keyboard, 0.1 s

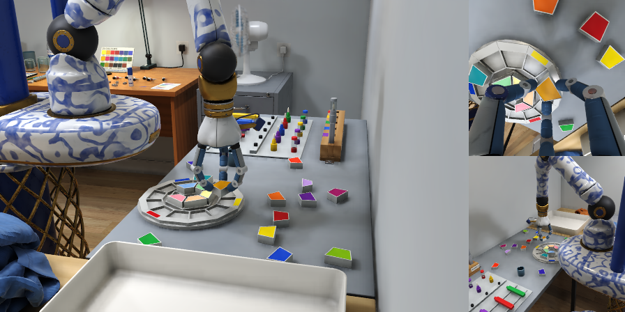R -32 395 905, 1 100 1, -11 2 -99, 35, tips 0 -26 146, 21 12 146, -23 13 146. Base. Camera 1253, 0 35 94, 100 1 0

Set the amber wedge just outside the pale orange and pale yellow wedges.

> a2 f4 w1 e2 x15
